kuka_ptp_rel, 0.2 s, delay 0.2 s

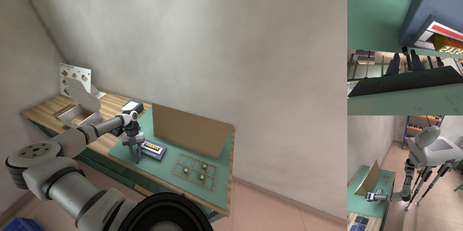R joints -62 96 112 97 68 97 -33, 609 145 867, -57 -2 -82, 4 -100 -1, 30. Torso joints 680. Base. Head -9 43. Camera 252 -12 1478, 72 -11 -68, -15 -99 0

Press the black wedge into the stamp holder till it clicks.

PTP_REL {A1 -0.19, A2 -0.25, A3 0.37, A4 0.37, A5 0.34, A6 -0.41, A7 -0.17}
GRIP(10.9)
